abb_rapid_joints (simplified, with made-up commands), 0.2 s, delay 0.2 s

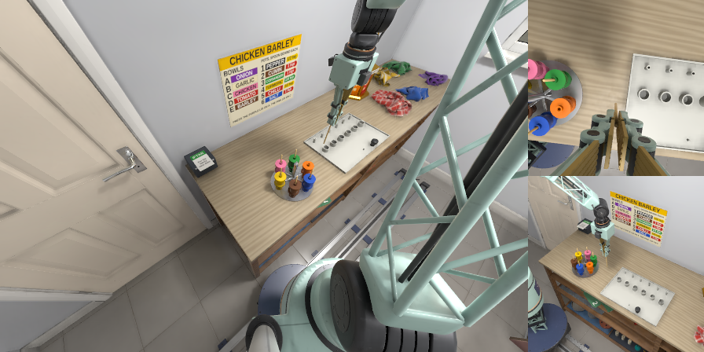R joints 11 22 116 -1 41 -45, 655 -128 271, 2 -1 -100, 57 -82 2, 4. Torso joints 166. Base. Camera 52 205 735, 58 -4 -81, -7 -100 0
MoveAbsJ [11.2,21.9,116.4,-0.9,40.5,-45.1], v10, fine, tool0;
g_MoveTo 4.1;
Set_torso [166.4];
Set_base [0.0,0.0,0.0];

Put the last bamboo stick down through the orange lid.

MoveAbsJ [6.7,16.5,125.0,0.3,38.4,-41.5], v300, fine, tool0;
g_MoveTo 0.0;
Set_base [0.0,0.2,0.0];
